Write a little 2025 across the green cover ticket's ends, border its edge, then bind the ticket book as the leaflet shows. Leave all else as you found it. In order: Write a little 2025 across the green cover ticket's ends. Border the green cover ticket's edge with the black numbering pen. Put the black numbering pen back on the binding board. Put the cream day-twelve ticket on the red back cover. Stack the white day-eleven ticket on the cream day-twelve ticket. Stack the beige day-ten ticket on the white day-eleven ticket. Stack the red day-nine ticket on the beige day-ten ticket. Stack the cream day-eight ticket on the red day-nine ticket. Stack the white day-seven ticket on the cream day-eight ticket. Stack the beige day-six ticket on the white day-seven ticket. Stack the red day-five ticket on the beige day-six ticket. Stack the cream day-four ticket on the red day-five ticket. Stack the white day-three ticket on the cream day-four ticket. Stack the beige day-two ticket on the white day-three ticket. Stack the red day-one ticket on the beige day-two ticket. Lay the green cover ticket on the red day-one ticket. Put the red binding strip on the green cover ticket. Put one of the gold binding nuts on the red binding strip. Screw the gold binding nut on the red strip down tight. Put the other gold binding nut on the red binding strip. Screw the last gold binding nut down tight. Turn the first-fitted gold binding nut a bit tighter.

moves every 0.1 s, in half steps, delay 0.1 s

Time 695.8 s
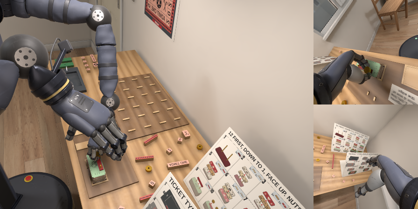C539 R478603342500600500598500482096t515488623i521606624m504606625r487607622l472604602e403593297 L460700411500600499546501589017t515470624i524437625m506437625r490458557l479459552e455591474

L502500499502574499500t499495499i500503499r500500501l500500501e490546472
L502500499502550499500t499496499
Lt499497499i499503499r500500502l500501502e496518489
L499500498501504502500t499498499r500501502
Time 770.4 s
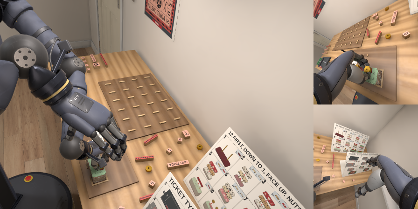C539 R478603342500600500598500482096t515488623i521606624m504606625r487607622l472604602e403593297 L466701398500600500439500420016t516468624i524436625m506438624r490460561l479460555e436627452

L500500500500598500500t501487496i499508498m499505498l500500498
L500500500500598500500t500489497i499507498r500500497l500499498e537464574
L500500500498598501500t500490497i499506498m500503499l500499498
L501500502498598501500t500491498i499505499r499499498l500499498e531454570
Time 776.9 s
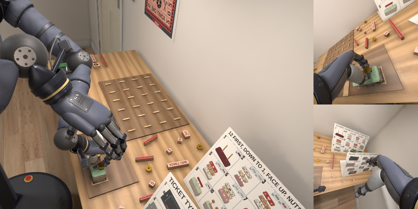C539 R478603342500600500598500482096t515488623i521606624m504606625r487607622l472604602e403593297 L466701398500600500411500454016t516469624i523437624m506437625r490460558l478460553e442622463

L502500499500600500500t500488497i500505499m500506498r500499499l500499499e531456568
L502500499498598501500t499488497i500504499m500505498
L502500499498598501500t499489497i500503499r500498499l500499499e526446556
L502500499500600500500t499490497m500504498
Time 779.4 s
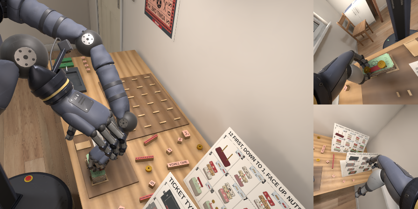C539 R478603342500600500598500482096t515488623i522605624m505606625r488572618l474584609e403593297 L466701398500600500582500557017t515470624i524437625m507437625r490457556l478458551e450603455

Rr501481459l502469454
Rl501494468
Rr501500496l501501491
R500502500t500503501i500494501m500497500r501500495l501500496 Lt500493498i499502499
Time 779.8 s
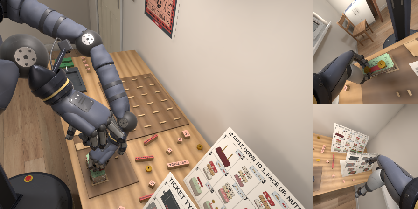C539 R478603342500600500598500482096t515488623i524605624m506606625r489540570l478539562e403593297 L466701398500600500582500557017t515470624i524437625m507437625r490457556l478458551e450603455

R497522510506496500500t500511501i500485501m500488500 L500500500502498499500t500497500i500501500m500501500
R494548519514490497500t500511501i500486501m500488500 L500500500502492499500t500501500i500499500m500499500e502504512
R492572526522486496500t500512500i500489500m500488500 L500500500500474500500t500502500i500498500m500498500
R491586535527484497500t500510500i500496500m500490500 L500500500498454501500t500503500i500497500m500497500
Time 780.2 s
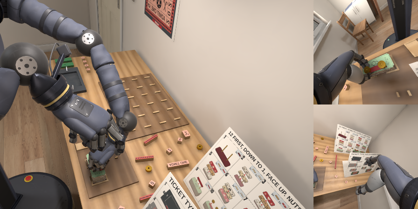C539 R477610345501600507599500487080t515498624i524591626m506595625r490540566l479539560e398600295 L466701398500600500579499562020t515471624i524436625m507436625r490457556l478458551e451603459

R491592539529482498500t500506500i500496500m500495500 L500500500500434500500t500504500i500496500m500496500
R491594541531480497500t500505500m500496500 L501500502500420500500
R493596539532482499500t500506500 L501498502498412501500i500498500m500497500r500501502l500501502
R492596537530482502500t500501500m500498500 L500498500498410501500t500502500i500498500r500501504l500501503
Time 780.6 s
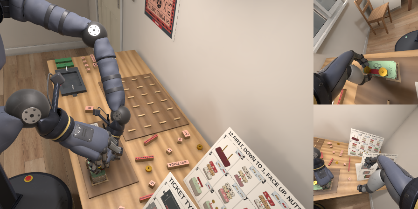C539 R475630355499596529600500502066t515506624i524586626m506588625r490540566l479539560e388612295 L466701398500600501537499593027t515475624i524433625m507432625r490457556l478458551e454597470

R493596539530482502500 L500500500500410500500r500503505l501502506
R493598539530482502500e476542515 L500500500500412500500r500501506l500501504
R493598539529482503500t500499500 L500500500499424498500e503470473
R493598539529482504500 L503500501501442497500i500499501r500499503l500500502e500490483
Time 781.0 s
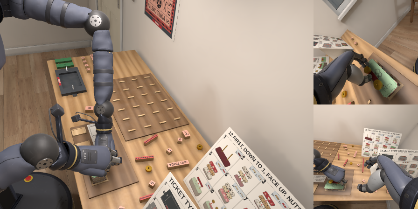C539 R473651364492587549599500516064t515507624i524586626m506587625r490540566l479539560e383622298 L466701398499600500472500596030t515476624i524431625m507430625r490460562l478460556e455588468

R493598541530482506500 L501500504502466499500r500500502
R496596542528482507500 L501500502r500500502
R496598542528482507500 Ll501500502
R495598540526482508500
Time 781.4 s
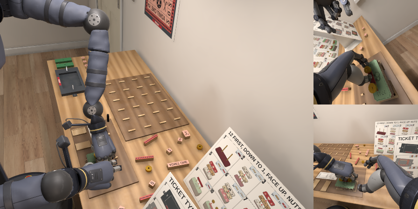C539 R472672373480573565596501530064t515507624i524586626m506587625r490540566l479539560e384633309 L466701398499600500452499588031t515476624i524430626m507430625r490460565l478460558e455588467

R494598538524482508500
R495596534522484507500 Ll500501501
R494590525515490505500
R495582517505496502500
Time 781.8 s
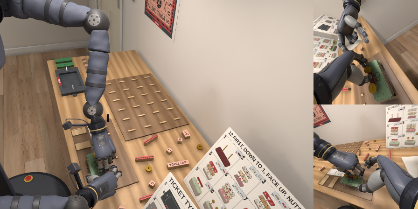C539 R470693382467559574591500541064t515507624i524586626m506587625r490540566l479539560e391642326 L466701398499600500452499588031t515476624i524430626m507430625r490459566l479461560e455588467

R492564518501498502500
R489546523
R488530526
R488524526
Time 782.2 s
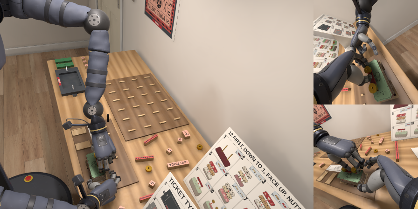C539 R468705386465557574590500543064t515507624i524586626m506587625r490540566l479539560e394644334 L466701398499600500452499588031t515476624i524430626m507430625r490459566l479461560e455588467

R488520526
R489518523
R493510515
hold
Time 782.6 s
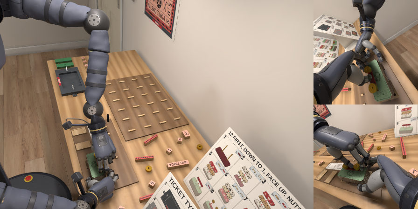C539 R465710391465557574590500543064t515507624i524586626m506587625r490540566l479539560e393646337 L466701398499600500452499588031t515476624i524430626m507430625r490459566l479461560e455588467

hold
hold
R500500500t500505500i500496500m500495500
hold
Rt500505500i500496500m500495500
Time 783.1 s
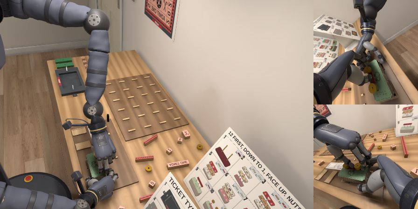C539 R465710392465557574591500542060t515509624i524584626m506584625r490540566l479539560e393646337 L466701398499600500452499588031t515476624i524430626m507430625r490459566l479461560e455588467

Rt500504500i500495500m500495500
Rt500504500m500495500
Rt500499500i500495500m500495500
Ri500495500m500495500
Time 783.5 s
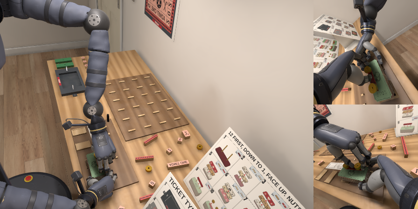C539 R465710392465557574591500543051t515512624i524579626m506578626r490540566l479539560e393646337 L466701398499600500452499588031t515476624i524430626m507430625r490459566l479461560e455588467

Ri500494500m501500500
Rt500507499i500498499m500498499
Rt501517498i499495499m500494498r500501498l500501498
Rt502526496i499491498m500489497r500500497l501500497
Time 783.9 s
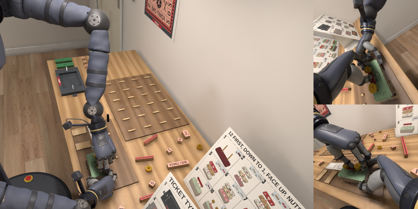C539 R465710392465557574591500543049t515513624i524577625m506577625r490540566l479539559e393646337 L466701398499600500452499588031t515476624i524430626m507430625r490459566l479461560e455588467

Rt502527495i499488498m500488497l501500497
Rt502527495i499486498m500486497r500500497l501500497
Ri499485497m499486496r500500497
Rl500500498
Rr499500497l500500498
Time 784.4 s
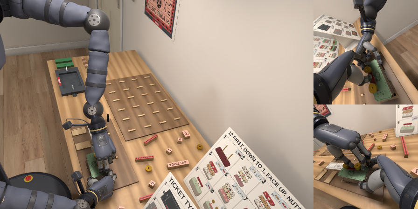C539 R465710392465557574591500542045t515515624i524576625m506576625r491540560l479539554e393646337 L466701398499600500452499588031t515476624i524430626m507430625r490459566l479461560e455588467

hold
Rt503526494r500501497l500501498 Lt500495500i500506500m500505500
hold
Li500506500m500505500
Rr499501499l500501499 Lm500501500
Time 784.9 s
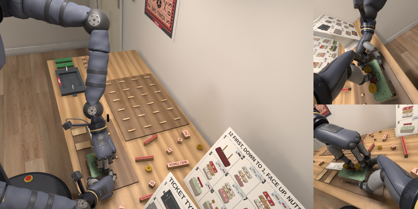C539 R465710392465557574590500543045t515515624i524576625m506576625r491541558l479540552e393646337 L466701398499600500452499588022t515472624i524435626m507435625r490459566l479461560e455588467

Lt501491498i499506498m499504498r500500499l500499498
Lt501485495i499509497m499507497r500500497l501500497
Rr500501499l500501499 L500500500500510500500t501491497i499506498m500504498l501499497
L500500500500532500500m500503499r500500497l501499497
L499498498500554500500t501491498r500500497
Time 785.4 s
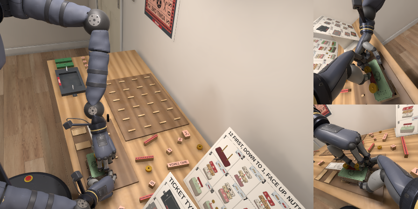C539 R465710392465557574591500543045t515515624i524576625m506576625r490542556l478542551e393646337 L466701398500600500462499593018t516470624i524437625m506438624r490459563l479460556e455589468

L499498498499574498500l500500498
L499498498497586499500i499507498r500500497l500500498
L499498498498590501500t500488497m500503499l500500498e491544505
L499498498500590500500i499507498r499499497l500499498e487558494
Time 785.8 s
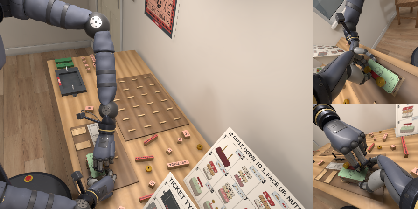C539 R465710392465557574591500542045t515515624i524576625m506576625r490542556l478542551e393646337 L466701398500600500522500597017t516470624i524437625m506438624r491460559l479460554e454595470

L499500498500588500500t499487496i499508498l500499498e480566480
L500500500501582502500t499488497i499507498l500499498e478558457
L498500501503568501500t499490497m500502500r500499498
L497500499502548499500t499491498l500499499
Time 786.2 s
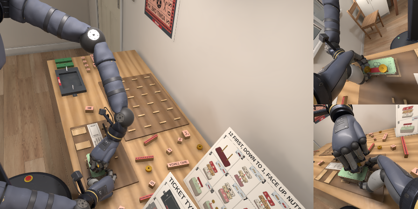C539 R465710392465557574591500542045t515515624i525576625m506575625r490542556l478542551e393646337 L466701398500600500574500567017t515469624i524437626m506438624r490459557l478459552e450606463

L497500499500522500500t499495499i499505499m500501500r500499499
L498500501r500499500
Lt499495499i500504499r500499501l501501501
Lr500500501
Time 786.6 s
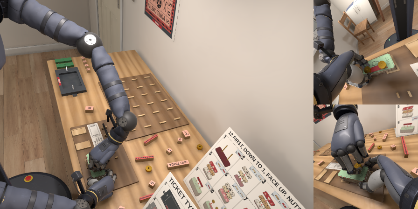C539 R465710392465557574591500542045t515515624i525576625m506575625r490542556l478542551e393646337 L466701398500600500580500560018t515470624i524437626m506438625r490458556l478458551e450607460

Lt500497499i500502499m500501500l500500501
L500500500500496500500t500499500i499500500m500501500r500500499l500499499
L500500500500484500500t500501500i499498500m500499500r500500499
L500500500500464500500t500503500i500497500m500497500
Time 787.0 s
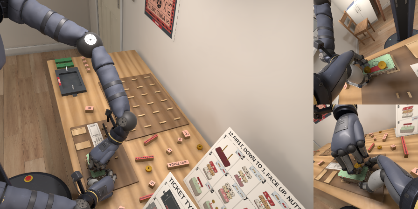C539 R465710392465557574591500542045t515515624i525576625m506576625r490542556l478542551e393646337 L466701398500600500577500564019t515471624i523436626m506438625r490458556l478458551e450607461

L501500502500444500500t500504500i500496500m500496500
L501500502500428500500t501505500i500494500m500495500r500501502l500501501
L500498500500416500500t500503500i500496500m500495500r500503503l500502504
Rt504526494i497486497r500501499 L497498499500412500500r500501506l501503504
